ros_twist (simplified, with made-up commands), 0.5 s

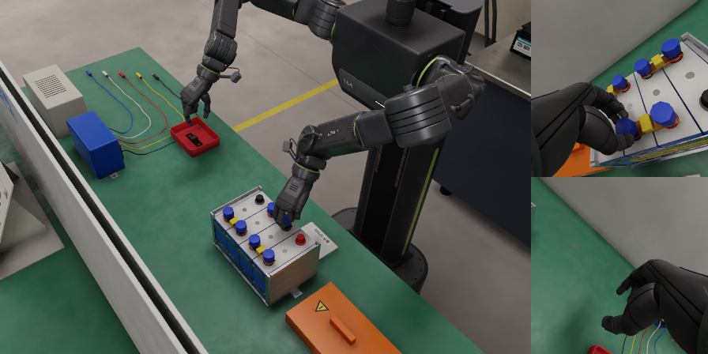R 466 -285 217, 0 0 -100, 100 1 0, 22, tips 12 15 105, 13 63 105, 5 36 62, -8 34 55, -18 33 50. L 460 101 156, -2 0 -100, -96 -28 1, 20, tips 12 -23 104, 21 -55 105, 5 -55 105, -8 -34 49, -18 -34 44. Base. Camera 959 684 1055, -42 -57 -71, -80 60 0

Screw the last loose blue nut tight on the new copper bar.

right_twist: {linear: {x: 0.000, y: 0.001, z: 0.000}, angular: {x: 0.00, y: 0.00, z: 0.00}}
right_gripper: {position: 0.022}
right_thumb: {thumb_x: 0.000, thumb_y: 0.000, thumb_z: 0.000}
right_index: {index_x: 0.000, index_y: 0.000, index_z: 0.000}
right_middle: {middle_x: 0.000, middle_y: 0.000, middle_z: 0.000}
right_ring: {ring_x: 0.000, ring_y: 0.000, ring_z: 0.000}
right_little: {little_x: 0.000, little_y: 0.000, little_z: 0.000}
left_twist: {linear: {x: -0.001, y: 0.004, z: -0.003}, angular: {x: 0.00, y: 0.00, z: -1.87}}
left_gripper: {position: 0.006}
left_thumb: {thumb_x: 0.000, thumb_y: 0.000, thumb_z: 0.000}
left_index: {index_x: 0.000, index_y: 0.000, index_z: 0.000}
left_middle: {middle_x: 0.000, middle_y: 0.000, middle_z: 0.000}
left_ring: {ring_x: 0.000, ring_y: 0.000, ring_z: 0.000}
left_little: {little_x: 0.000, little_y: 0.000, little_z: 0.000}
cmd_vel: {linear: {x: 0.000, y: 0.000}, angular: {z: 0.000}}
